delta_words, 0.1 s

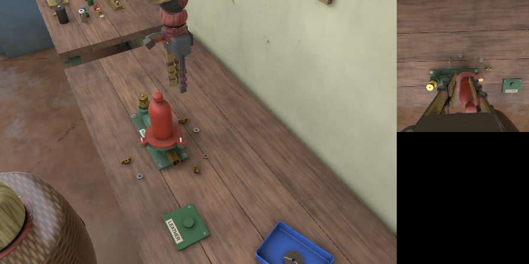R -81 645 834, -1 100 -1, 47 0 -88, 33. Camera 902, -3 72 69, 100 3 0

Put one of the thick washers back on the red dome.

R right 15 down 50 away 14 tipaway 0 close 4
